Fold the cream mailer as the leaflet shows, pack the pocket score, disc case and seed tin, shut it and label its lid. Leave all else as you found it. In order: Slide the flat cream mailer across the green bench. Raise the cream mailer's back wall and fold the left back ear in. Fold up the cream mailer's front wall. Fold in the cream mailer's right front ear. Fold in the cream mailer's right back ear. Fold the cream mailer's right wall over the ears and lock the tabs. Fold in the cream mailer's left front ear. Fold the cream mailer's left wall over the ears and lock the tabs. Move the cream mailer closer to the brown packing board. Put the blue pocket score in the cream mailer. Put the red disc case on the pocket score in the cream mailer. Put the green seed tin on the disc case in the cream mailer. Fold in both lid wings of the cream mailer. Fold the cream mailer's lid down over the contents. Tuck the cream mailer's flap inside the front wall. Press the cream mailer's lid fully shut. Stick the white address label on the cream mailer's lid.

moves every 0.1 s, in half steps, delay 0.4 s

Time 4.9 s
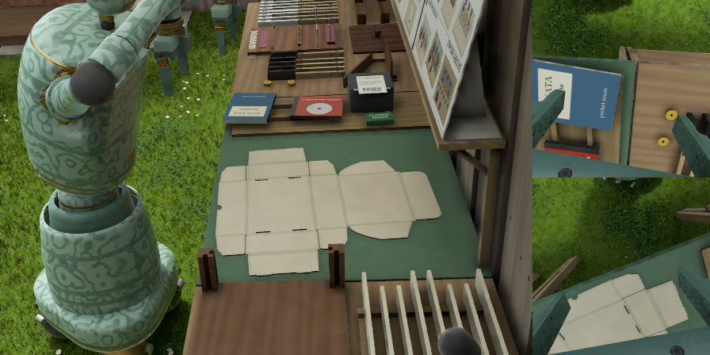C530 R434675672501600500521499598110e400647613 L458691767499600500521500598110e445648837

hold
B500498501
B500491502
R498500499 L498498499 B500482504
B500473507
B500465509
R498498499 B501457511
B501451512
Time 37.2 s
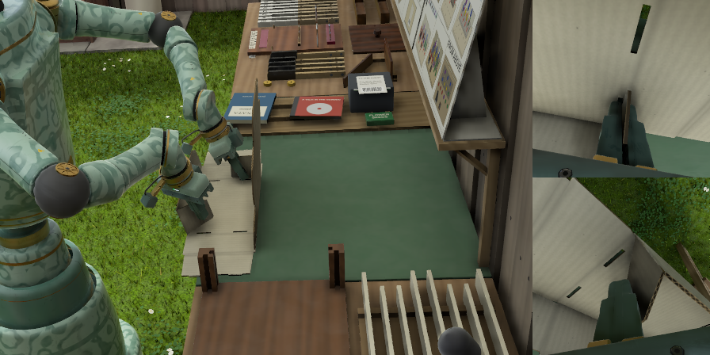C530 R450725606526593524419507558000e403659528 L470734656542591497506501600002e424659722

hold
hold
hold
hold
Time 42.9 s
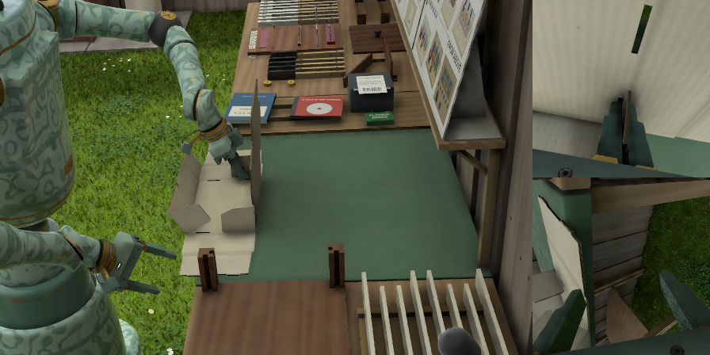C530 R431743573577556530453582469076e367662507 L470734656542591497506501600002e424659722

hold
hold
hold
hold
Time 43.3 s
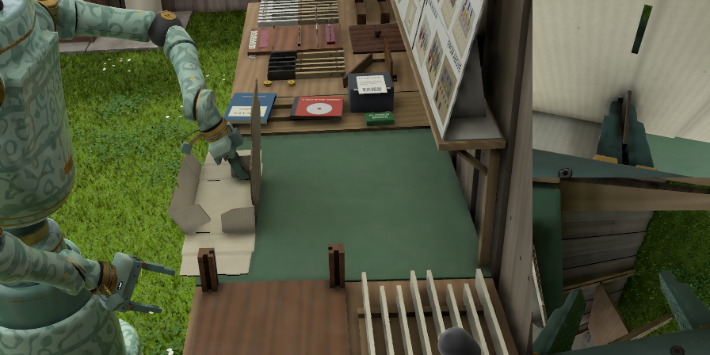C530 R431751572578554533461582458076e368668510 L470734656542591497506501600002e424659722

R504500502
hold
R502500501
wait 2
R545506492
R582500487497502496500
R566460490492508489500
R532416494485514481500
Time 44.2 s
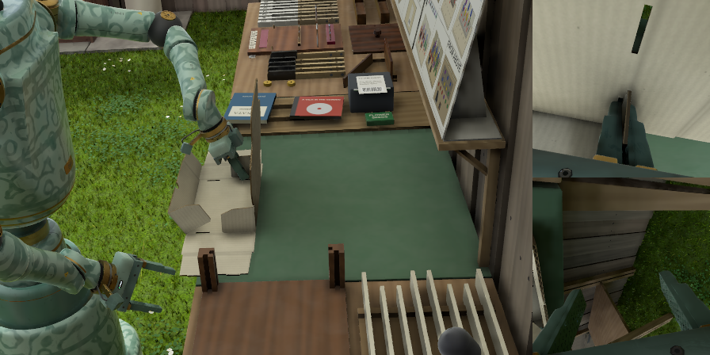C530 R431751572578554532461582458076e368668510 L470734656542591497506501600002e424659722

R517404507483518477500e499484493
R519414524482520475500e515506506
R522426539481520472500
R525434552481520472500
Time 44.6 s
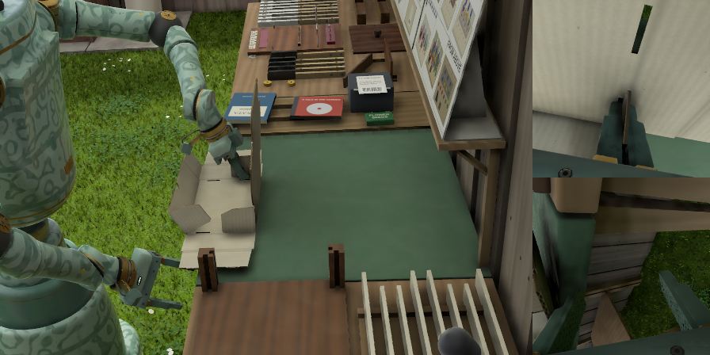C530 R442745570582550527464582456076e371668511 L470734656542591497506501600002e424659722

R525442560482520475500
R526450570482520475500
R527470582483516473500
R532486585482514475500e542576597
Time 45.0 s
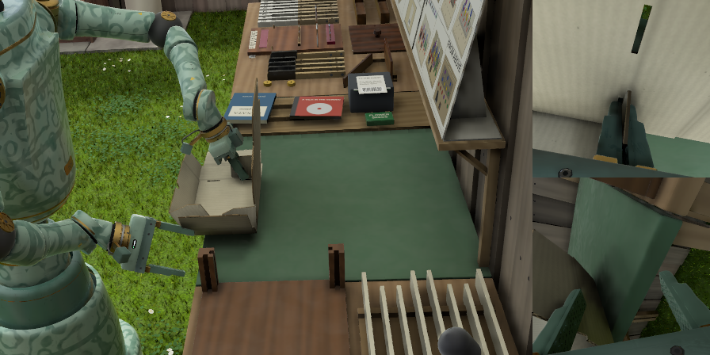C530 R445727576593536509473582449076e373668512 L470734656542591497505501600002e424659722

R553494562476508490500e548538575
R572496540470500505491e553502549
R568506529472496519500e551486532
R545518517473496526487e540484519
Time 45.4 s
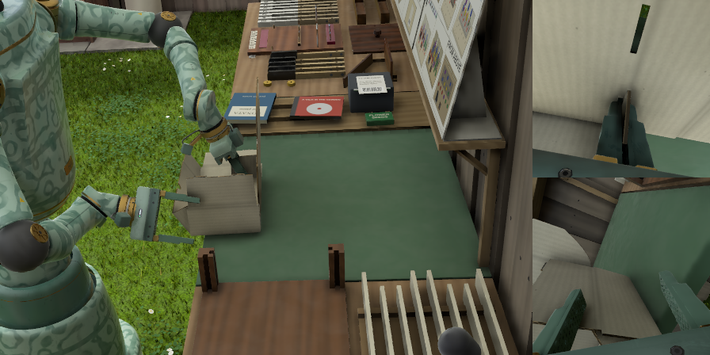C530 R449718591598517493482579441075e381684525 L471734656542591497503502600002e424659721

R525522513473496529500
R511528508474496532491
R507536508472492532500
R503548504469490533494
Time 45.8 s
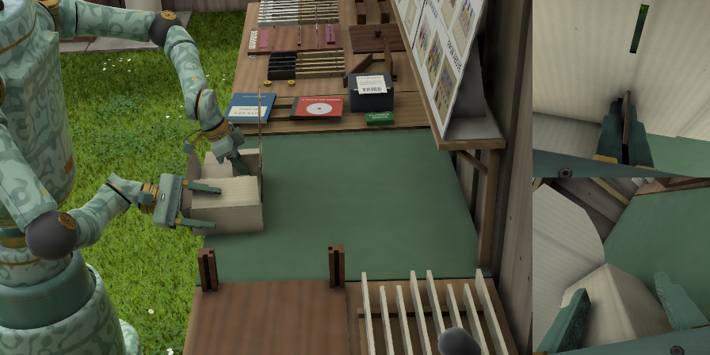C530 R461717599597520489479562425053e392686537 L471734657542591499502501600002e424659721

R498558504468486535500
R494570499468486540495
R493572496471486546500
R507506499500500500500 L507506499500500500500
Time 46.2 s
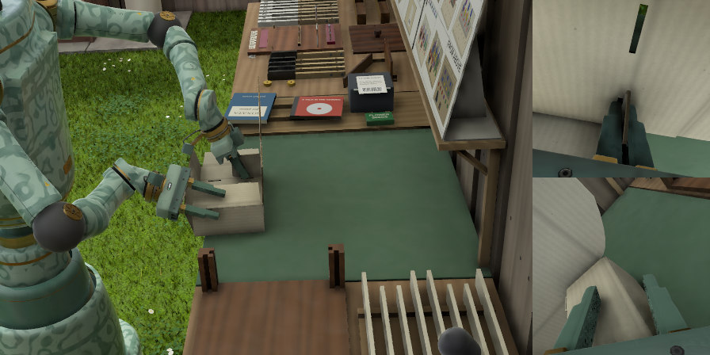C530 R462716600595530488474546415039e395684537 L471734657542591499501501600002e424659721

hold
hold
hold
hold
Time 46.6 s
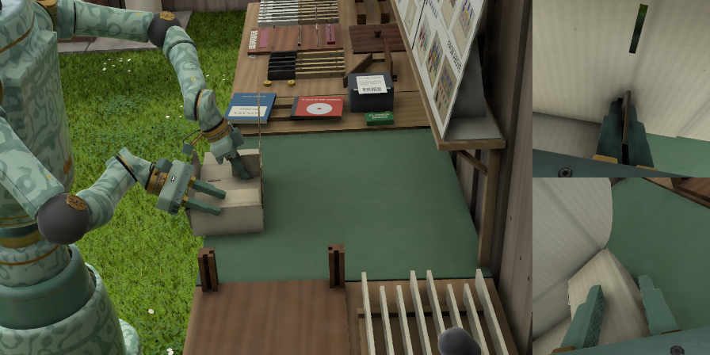C530 R462716600593536490477533409035e397681537 L471734657542591499501501600002e424659721

R500510500499500506500
hold
hold
hold
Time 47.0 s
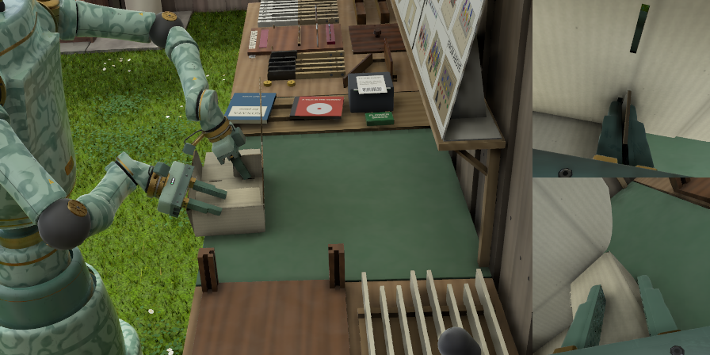C530 R463715600593535489476534409034e397682537 L472734657541591499500501600002e424659721

hold
hold
hold
R498510499505502498503 L499518502
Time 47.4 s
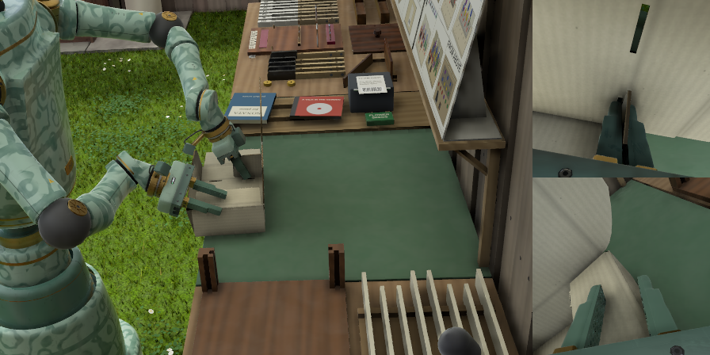C530 R463715600593536489476534409034e397681537 L472734657541591499500501600002e424659721

R499512497513502493506 L500528504
R499512497522504489500 L499530506
R500510496525506486512
R502508496529504484500
